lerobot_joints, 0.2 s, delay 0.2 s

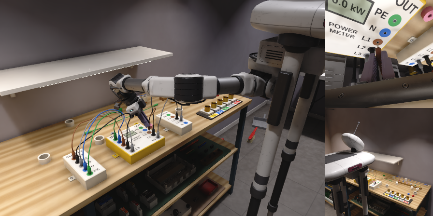R joints -80 98 103 84 59 102 -43, 603 296 94, -39 -33 -86, 66 -75 -1, 12. Torso joints 677. Base. Camera -97 882 611, 64 -63 -43, -70 -71 0
{"j1.pos": -80.1, "j2.pos": 98.3, "j3.pos": 102.6, "j4.pos": 83.7, "j5.pos": 59.5, "j6.pos": 101.6, "j7.pos": -43.0, "grip.pos": 10, "t1.pos": 676.5, "forward.pos": 0.0, "left.pos": 0.0, "turn_left.pos": 0.0}

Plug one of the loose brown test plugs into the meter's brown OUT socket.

{"j1.pos": -79.8, "j2.pos": 98.0, "j3.pos": 102.8, "j4.pos": 83.6, "j5.pos": 59.8, "j6.pos": 101.3, "j7.pos": -43.2, "grip.pos": 0, "t1.pos": 676.5, "forward.pos": 0.1, "left.pos": 0.0, "turn_left.pos": 0.0}
